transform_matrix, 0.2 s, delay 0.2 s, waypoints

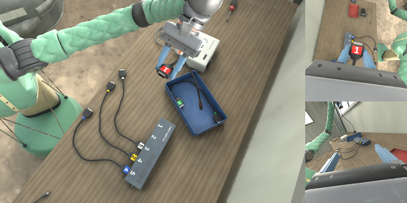R 687 -34 248, -7 100 -7, 99 6 -12, 110. L 543 667 485, 31 -59 -75, -88 -47 0, 39. Camera 821 482 1014, -36 19 -92, 43 90 2
right matrix: 0.115 0.991 -0.065 0.687 0.079 0.057 0.995 -0.034 0.990 -0.120 -0.072 0.248; gripper: 0.110
left matrix: 0.347 -0.884 0.313 0.543 -0.660 -0.467 -0.589 0.667 0.667 -0.002 -0.745 0.485; gripper: 0.039

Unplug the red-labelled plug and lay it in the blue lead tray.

right matrix: 0.114 0.991 -0.066 0.687 0.078 0.057 0.995 -0.034 0.990 -0.119 -0.071 0.247
left matrix: 0.339 -0.889 0.309 0.588 -0.666 -0.459 -0.588 0.668 0.664 -0.006 -0.747 0.415; gripper: 0.029
